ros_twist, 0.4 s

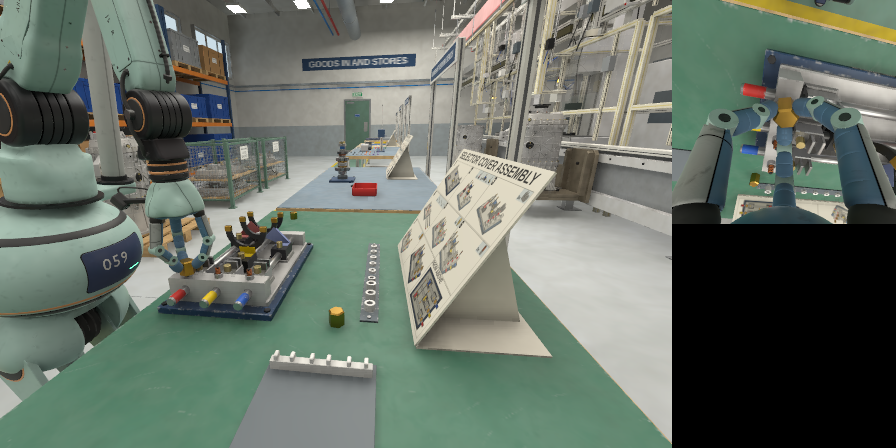R 296 -75 892, 1 1 -100, 32 95 1, 19, tips 0 -15 147, 17 9 147, -16 10 147. Base. Camera 646 -556 1120, -14 95 -29, 99 14 -2

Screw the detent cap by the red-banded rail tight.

twist: {linear: {x: 0.000, y: 0.000, z: 0.000}, angular: {x: 0.00, y: 0.01, z: -2.07}}
gripper: {position: 0.003}
thumb: {thumb_x: 0.000, thumb_y: 0.029, thumb_z: -0.020}
index: {index_x: -0.035, index_y: -0.019, index_z: -0.032}
middle: {middle_x: 0.033, middle_y: -0.019, middle_z: -0.030}
cmd_vel: {linear: {x: 0.000, y: 0.000}, angular: {z: 0.000}}
